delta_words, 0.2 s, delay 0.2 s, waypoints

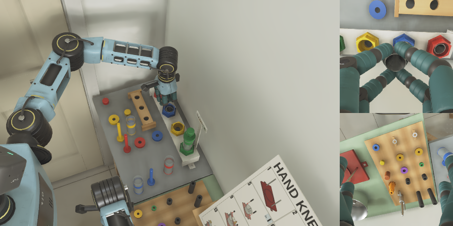R -98 1026 269, 0 100 0, -8 0 100, 112, tips 19 -66 131, 19 66 131, -19 66 131, -19 -66 131. L 39 1120 741, 0 100 0, -41 0 91, 1, tips 21 5 131, 19 -12 131, -19 -8 131, -19 7 131. Base. Camera 1308, 4 85 52, 100 -5 0

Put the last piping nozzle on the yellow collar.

R right 0 tipaway 0i500500500m500500500 L right 57 down 79 near 53 cw 1 close 1t498494497i500512495m500512495r500489495 B500499500
